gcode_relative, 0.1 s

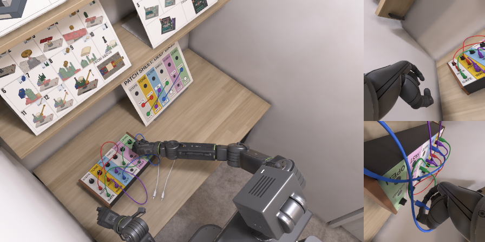R 678 -82 919, 93 -17 -32, 18 98 0, 2, tips 15 28 91, 17 46 92, 6 38 52, -8 37 46, -19 36 43. L 495 244 1007, 33 9 -94, -91 -25 -34, 12, tips 14 -22 90, 14 -57 92, 5 -37 62, -8 -34 55, -18 -33 50. Base. Camera 154 285 2187, 30 -41 -86, -75 -66 6

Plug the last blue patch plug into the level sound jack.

T1 G91 G1 X0.2 Y0.2 Z-4.7 A-0.2 B0.0 C0.0 S0.2
